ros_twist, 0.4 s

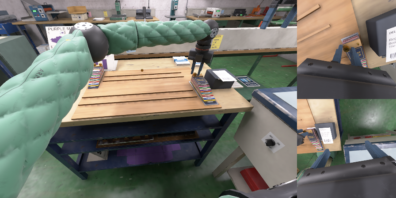R 599 -718 308, 0 0 -100, 0 -100 0, 110. L 665 -432 80, 0 0 -100, -69 -72 0, 25. Camera 142 -29 400, 74 -18 -65, -24 -97 -1

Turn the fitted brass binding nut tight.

right_twist: {linear: {x: 0.000, y: 0.000, z: 0.000}, angular: {x: 0.00, y: 0.00, z: 0.00}}
right_gripper: {position: 0.110}
left_twist: {linear: {x: 0.000, y: 0.000, z: -0.001}, angular: {x: 0.01, y: 0.00, z: 1.95}}
left_gripper: {position: 0.025}
